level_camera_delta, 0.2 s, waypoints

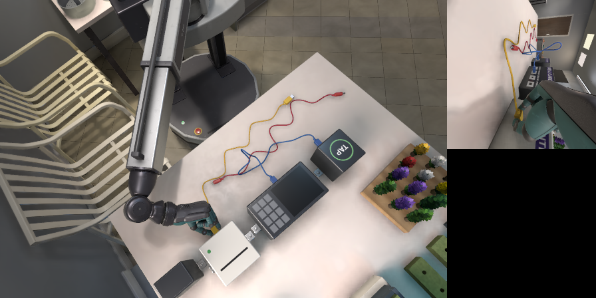R -123 862 54, 48 65 -59, 79 -3 62, 0, tips 14 34 122, 16 65 122, 7 33 70, -7 29 64, -18 31 56. Base. Camera 906, -10 94 33, 99 10 0

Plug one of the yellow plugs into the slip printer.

R500501500500501500511t501490499i500507500m500500505r499499505l500500505 B500500500
